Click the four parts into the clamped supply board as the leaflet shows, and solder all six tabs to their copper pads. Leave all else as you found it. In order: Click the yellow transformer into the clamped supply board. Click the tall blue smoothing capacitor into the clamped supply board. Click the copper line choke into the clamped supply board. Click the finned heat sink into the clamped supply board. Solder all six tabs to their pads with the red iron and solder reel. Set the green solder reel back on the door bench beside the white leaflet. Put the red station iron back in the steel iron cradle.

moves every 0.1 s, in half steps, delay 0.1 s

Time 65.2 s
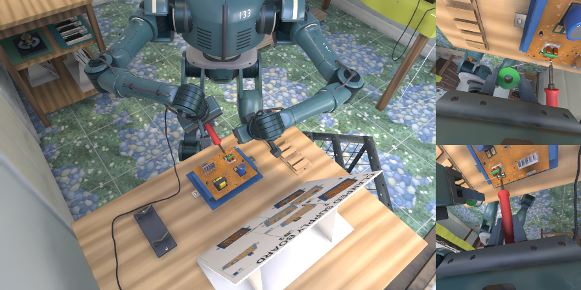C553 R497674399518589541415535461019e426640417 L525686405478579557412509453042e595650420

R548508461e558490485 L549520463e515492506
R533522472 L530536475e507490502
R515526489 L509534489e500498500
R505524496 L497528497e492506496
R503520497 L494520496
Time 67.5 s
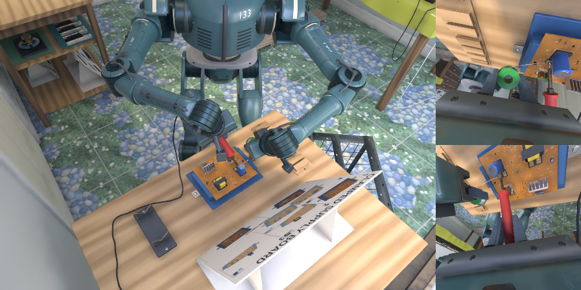C553 R505680393518590541415535461019e435641415 L531696399478579558412509453041e596651421

hold
L499500498500500500497
L499500498500500500496
L500500500500500500509
hold
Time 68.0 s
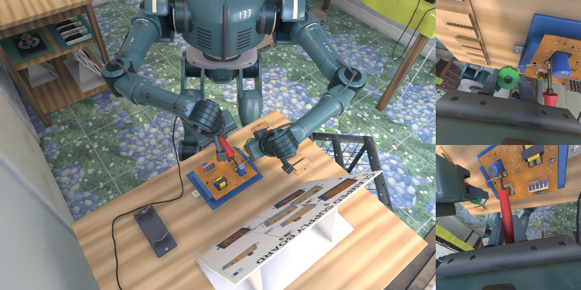C553 R505680393518590541415535461019e435641415 L531696399478579558412510453041e596651421

hold
hold
hold
L500502500
hold
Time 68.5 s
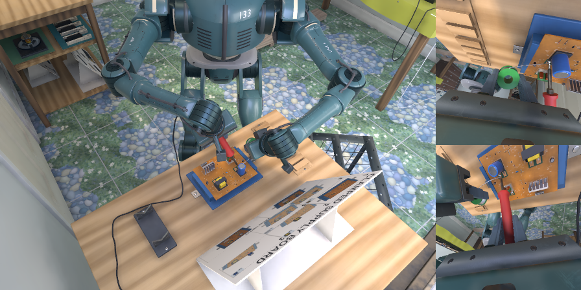C553 R505680393518590541415535461019e435641415 L531697399478579557412509453041e596651421

L500502500
hold
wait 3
R496492499 L501490502502500499505
R489482499 L501480504
R484482495 L494480500
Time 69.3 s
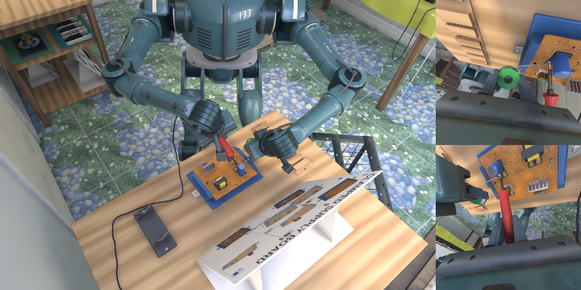C553 R505680393518590541415535461019e435641415 L531696399478579558412510453041e596651421

R482490491 L487488492
R489496491 L489494491
hold
hold
R500500500
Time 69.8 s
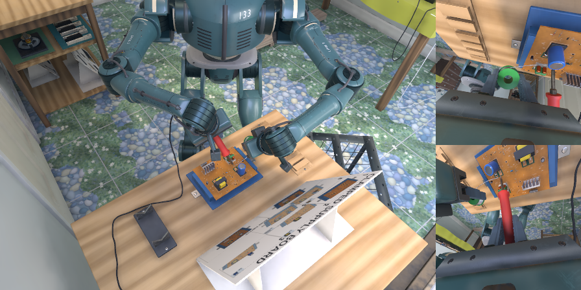C553 R502677391518590541415535461019e434640415 L529693398478578558412510453040e594649420

hold
hold
R501506497 L502510499
R503514497 L505518496
R504516499 L503518495
R504512499 L498512494
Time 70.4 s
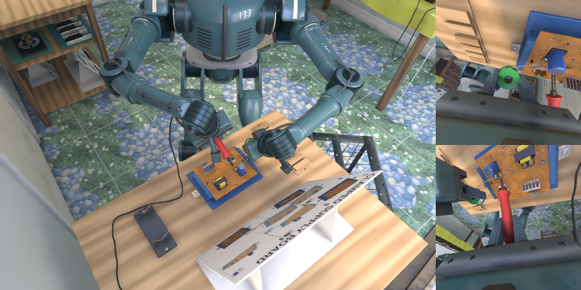C553 R502680391517590541415535461019e434641415 L530696398478578558412510453040e594651420

R502506499 L497508497
R500504500 L500506500
R500504500
hold
hold
hold
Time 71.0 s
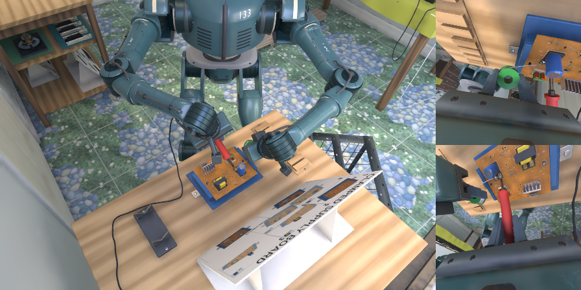C553 R502680391518590541415535461019e434641415 L529697397477579557412509453040e593651420

hold
hold
hold
hold
hold
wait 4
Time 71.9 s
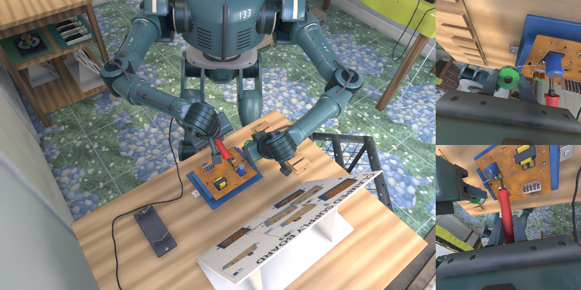C553 R502680391518590541415535461019e434641415 L529697397477579557412509453040e593651420

hold
hold
hold
hold
hold
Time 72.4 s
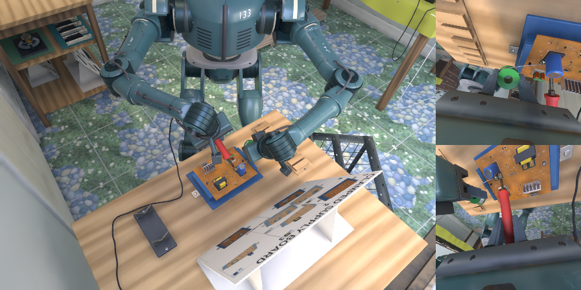C553 R502680391518590541415535461019e434641415 L529697397477579557412509453040e593651420

hold
hold
hold
hold
hold
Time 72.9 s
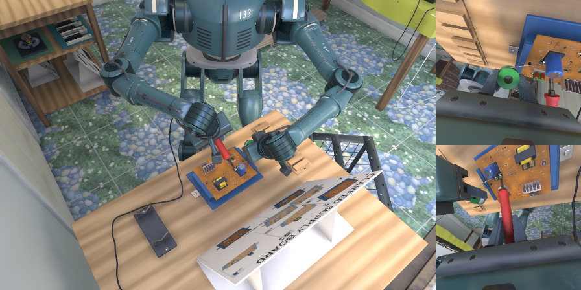C553 R502680391518590541415535461019e434641415 L529697397477579557412509453040e593651420

hold
R498492501 L503490503
R491480499 L504474505
R472476486 L488460496
R454482471 L468462481
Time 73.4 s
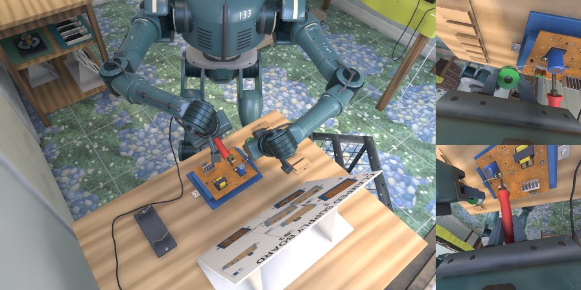C553 R500677390517590541415534461019e433640415 L529692397478578558412510453040e593649419

R446492463 L449488467
R446500465e483486506 L441514461
R462508475e487482504 L454528469
R480514485e494490502 L472528480498500501500
R496518493e500500500 L485522488
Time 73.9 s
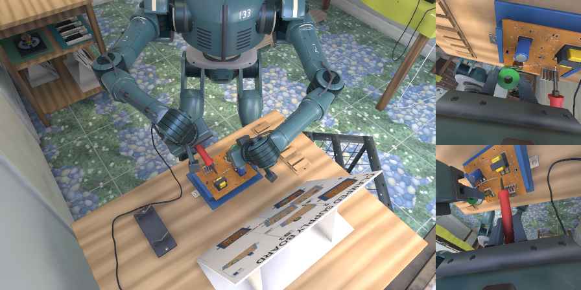C553 R488678382517590541415535461019e430637416 L517694389478578558412510454040e577649415

R503516497 L491516492
R504512499 L496512495
R502506499 L499508498
hold
hold
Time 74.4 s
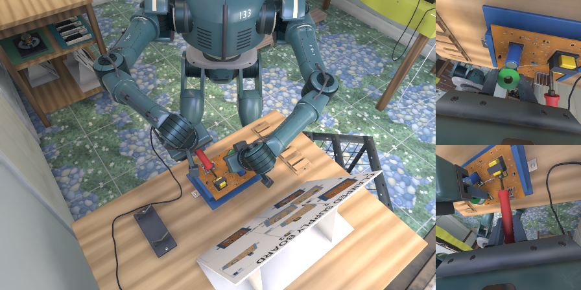C553 R489680381517590541415535461019e430638416 L515697388478579557412509453040e575650415

hold
R500502500
hold
R500502500500500500500
hold
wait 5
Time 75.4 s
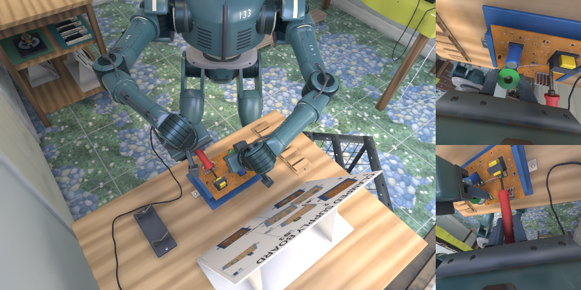C553 R489681381518590541415535461019e430638416 L515697388478579557412509453040e575650415

hold
hold
hold
hold
hold
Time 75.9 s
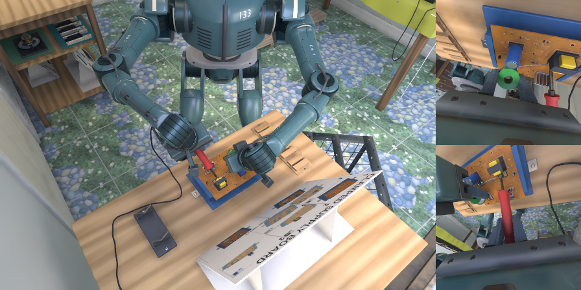C553 R489681381518590541415535461019e430638416 L515697388478579557412509453040e575650415

hold
hold
hold
hold
hold
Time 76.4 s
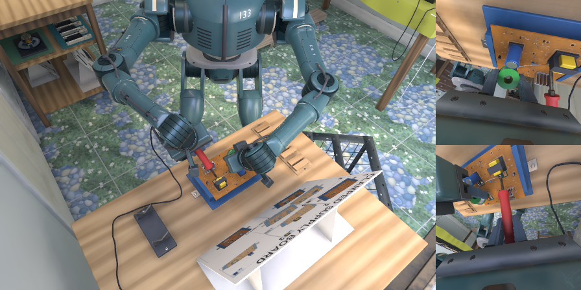C553 R489681381518590541415535461019e430638416 L515697388478579557412509453040e575650415

hold
hold
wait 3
R496494499 L501494502
R491486499 L499486503
R485486494 L491488497
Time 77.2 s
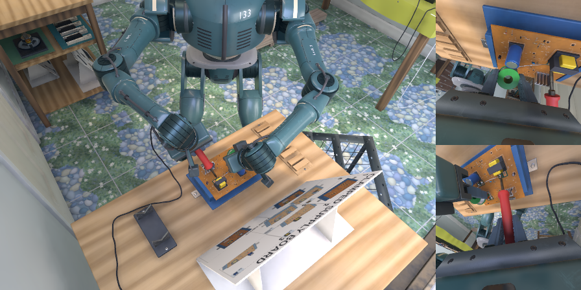C553 R488680381517590541415535461019e430637416 L516696388478579558412510453040e575650415

R484496489 L484498491
R490506489 L485506488
R498512494 L492510490
R501510497 L496508495
R502506499 L499506498
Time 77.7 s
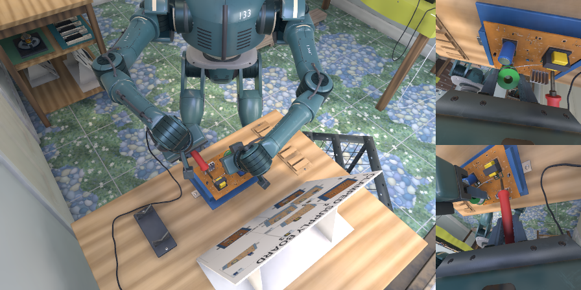C553 R486680379517590541415535461019e430638416 L513697386478579558412510453040e570650414

L500504500
R500502500
hold
hold
hold
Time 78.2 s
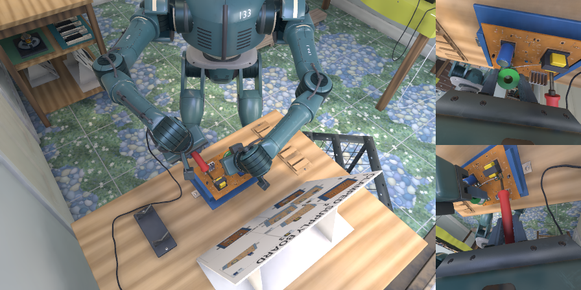C553 R486681379518590541415535461019e430638416 L513697386478579557412509453040e570650414

hold
hold
hold
hold
hold
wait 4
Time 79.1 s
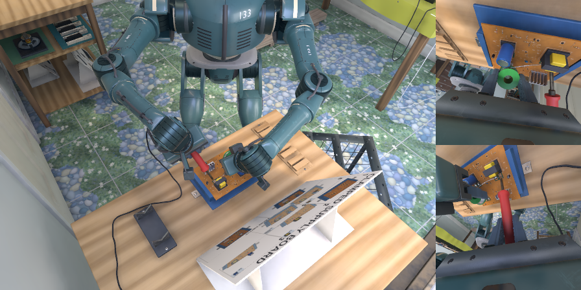C553 R486681379518590541415535461019e430638416 L513697386478579557412509453040e570650414

hold
hold
hold
hold
hold
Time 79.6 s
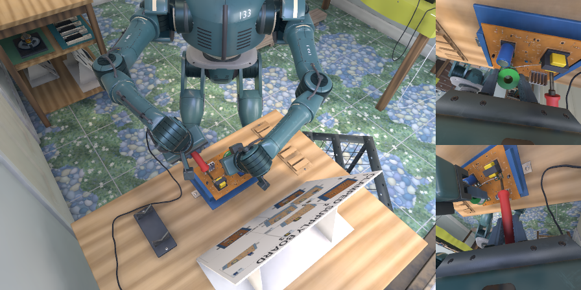C553 R486681379518590541415535461019e430638416 L513697386478579557412509454040e570650414

hold
hold
hold
hold
hold
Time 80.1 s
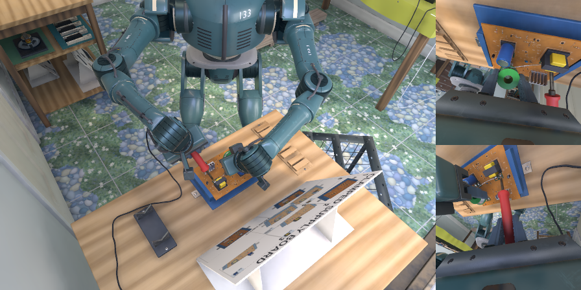C553 R486681379518590541415535461019e430638416 L513697386478579557412509454040e570650414

R498498501 L507486508
R498494501 L513470515501498497500
R497488503 L513468513501488491500
R497484503 L509474509503478484500
R498484501497500499500 L509478508504472480500
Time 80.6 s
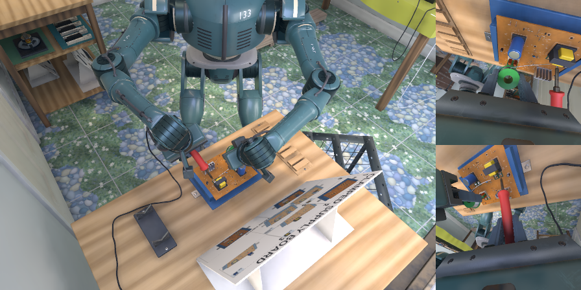C553 R485679380517590541415534461019e429637416 L515691389478580556417515446040e576647414

R499484498495500497500 L511478509503470478500
R495488491492500496500 L512474511501470478500
R491494484490502495500 L512472511501470478500
R490500482490502495500 L516472509504468480500
R490504482490500495500 L518474509504468480500e527472506
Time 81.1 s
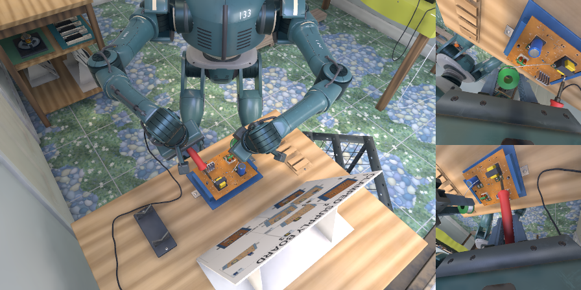C553 R483676377521592534416535459019e426636417 L519684391479583552441531426040e583642416

R492506484488500496500 L522476508502468480500
R493506485488500496500 L523478507502468480500
R494506487488500496500 L525484504504468480500
R493506485488502496500 L526488502504468480500
R491506484487502494500 L524488503502468480500
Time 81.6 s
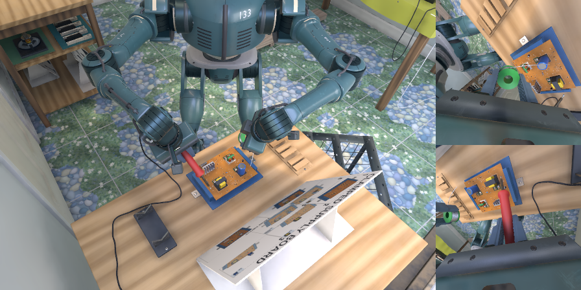C553 R482678373525594523417533455019e422637419 L525679393480586548473542413040e591636418

R491506484487500494500 L523490501501468483500
R492508484488500496500 L523494501503468482500
R492508482488500496500 L525496500503466482500
R490508482486500496500 L527496497501466483500
R490508482486502496500e480500509 L527496497501468483500
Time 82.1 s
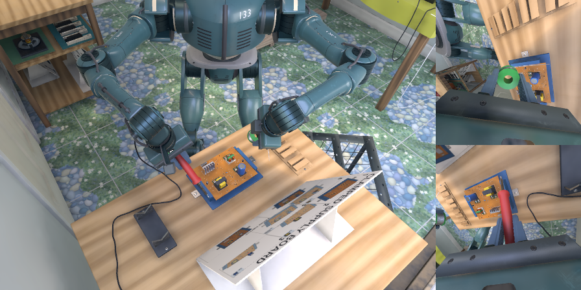C553 R479680368530595512419532451019e417639421 L532677393480588542509545411040e598633421

R489508480488502496500e484502508 L529498499503466482500
R489510479488500496500e485504507 L531500498503466484500
R487510479486500496500 L530500496501466485500
R489508480486500496500 L530498496501466485500
R489508480488502496500 L530498496501466485500
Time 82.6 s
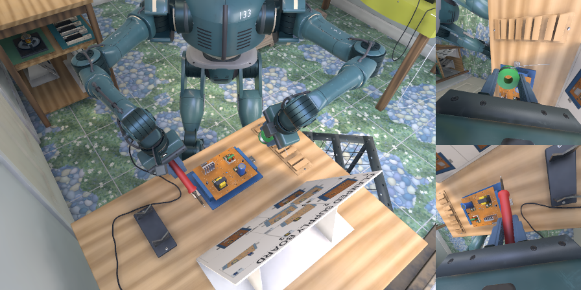C553 R476683363534594500419529448019e413640423 L540677392481591537544542420040e604630424

R489510479488502496500 L532500496501466485500
R487510481486500496500 L530500496501466485500
R487508481486500496500 L530500496502466487500
R489508479486502496500 L533500497502466487500
R489510480486502496500 L533500497502464487500e521484518
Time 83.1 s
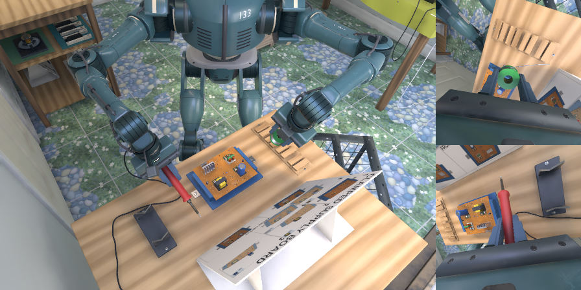C553 R473685357537592488420525446019e409642425 L549677391482593533572535440040e609628428

R487510481487500498500 L530500496500464487500e518488515
R487508479489500497500 L530498496500466487500e518492515
R489508479488502496500 L532500496502464487500
R489508480486502496500 L530500496503464489500
R487508481486500496500 L530500496501464489500
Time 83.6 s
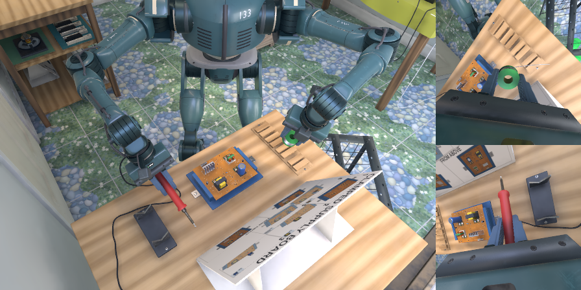C553 R470688351540589477420521444019e406645427 L557677390482594528592526469040e615626433

R489508479486500496500 L530498496501464489500
R489508479487502498500 L531498498501464489500
R487508481487502498500 L531500498501464489500
R487506481487500498500 L532500496501464489500
R489508480487500498500 L532500496501464489500
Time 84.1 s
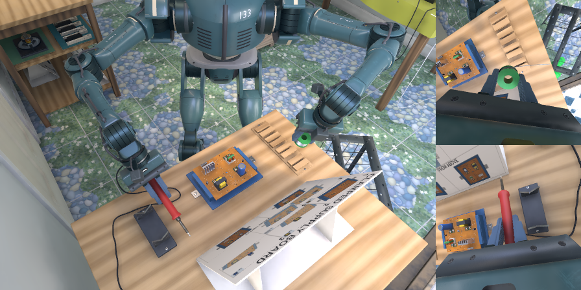C553 R466690346542584465420516441019e404648429 L566677389483596522599516503040e619625438

R489508480486502496500 L532500496499464492500
R488506483486502496500 L530500496499464492500
R489506485487502498500 L531500498501464491500
R491508484487502498500 L531500498501464491500
R492506484487500498500 L530498496500464494500e513490519
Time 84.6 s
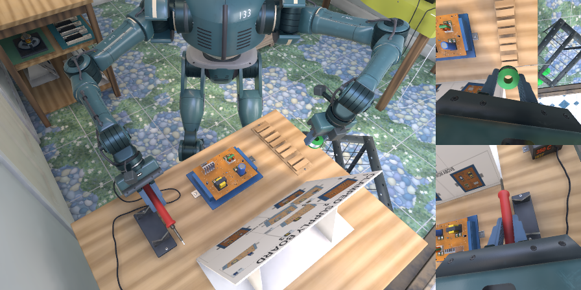C553 R464692341543578455420511441019e402650431 L574677388485597517594509534040e623625441

R492506484487500498500 L530498494500464494500
R491504486487502498500 L530502494500462494500
R492504488487502498500 L530504494500462494500
R492506488487502498500 L527504493500464494500
R491508486489502497500e494502506 L525504492500464494500
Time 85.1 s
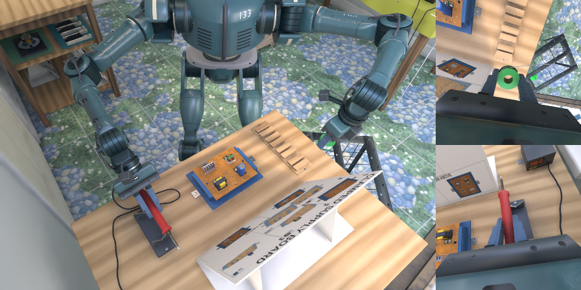C553 R462693338544571446420505441019e400653433 L582678387485598512576504564040e626624446

R490510482491502497500 L525506492499462496500
R487514481491500499500 L524508490499462496500
R491516486494500500500 L529514486501464496500
R496516493494502500500 L533522478501464496500
R499512498493502498500 L536536469499462496500
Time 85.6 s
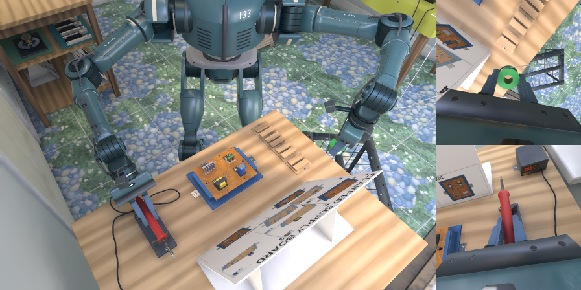C553 R459697333545566439419501442019e400656434 L590681383486599506546501589040e628625448

R500512500496500499500 L535548459499462496500
R499512498 L532558451499462496500
R500512500498500501500 L528562446497462499500
R500512500 L527564447497462499500
R500514500 L523562448497464499500
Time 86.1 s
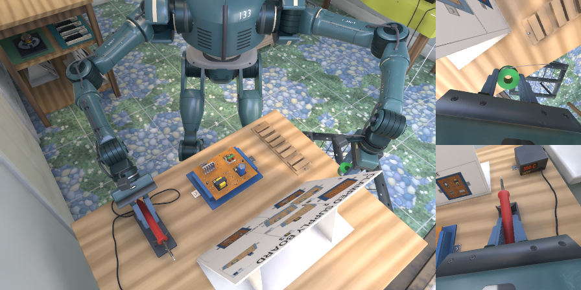C553 R459700333545564437419499442019e400658434 L599697370487599501511501599040e624631442

R500514500 L519552456497466499500
R500512500 L516542465499470498500
R500512500 L511532475499482498500e480508477
R500512500 L507528483498492501500
R501510502 L504524488498496501500
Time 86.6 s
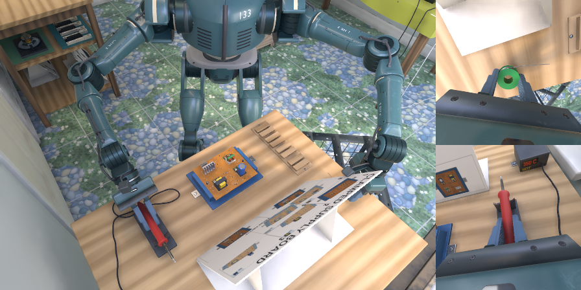C553 R459704333545564437419499442019e401659434 L603708361488599497489502599040e618635435

R501506502 L504526494
R500504500 L501516497
hold
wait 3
R500502500500500500523 L500504500500500500524
hold
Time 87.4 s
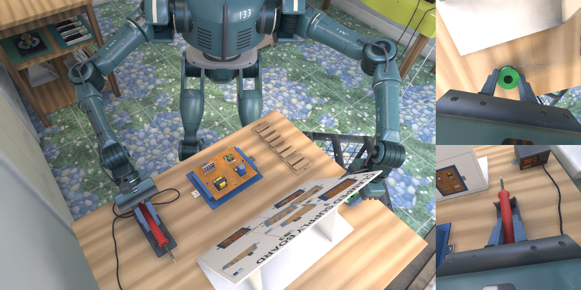C553 R459705333545564437419499442019e401660434 L603712360488599497488502599040e617637434

L500502500
hold
hold
hold
R500490500 L500492500
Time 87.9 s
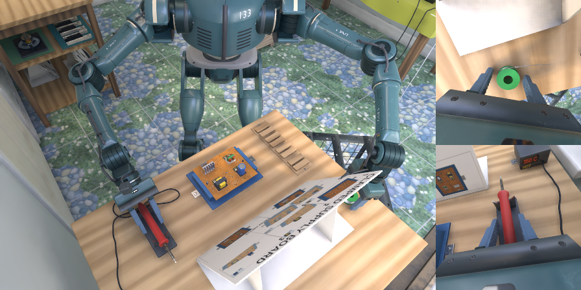C553 R459705333545564437419499442042e401660434 L603712361488599497488502599064e617637434

R500474500 L500476500
R501448502 L500458500
R502424506 L500440500
R506416519 L500440500
R510422537 L500454500
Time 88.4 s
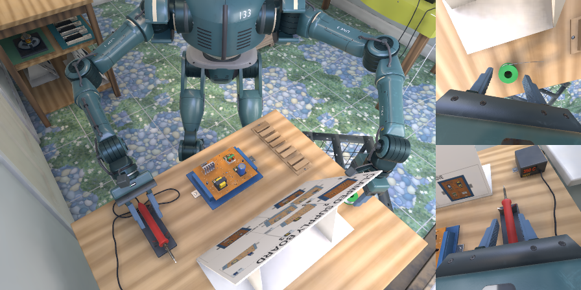C553 R459692334545564437419499442042e398654435 L603702360488599497488502599064e619632436

R514440542e473468520 L500472500
R511458534
R508478523 L500498500
R503492509
hold
